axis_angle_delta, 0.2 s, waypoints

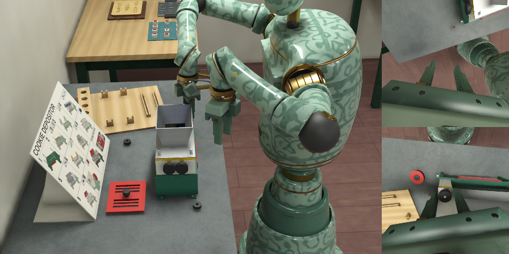R 397 -28 166, 0 0 -100, -30 95 0, 36. L 312 348 327, -1 0 -100, -52 -85 0, 42. Base. Camera 411 1494 1125, -1 -83 -56, -100 3 -2

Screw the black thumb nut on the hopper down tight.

right position: 0.0 -0.1 0.0; rotation: -0.12 0.09 0.99 1.9
left position: 0.0 0.0 0.0
base: 0.0 0.0 0.0
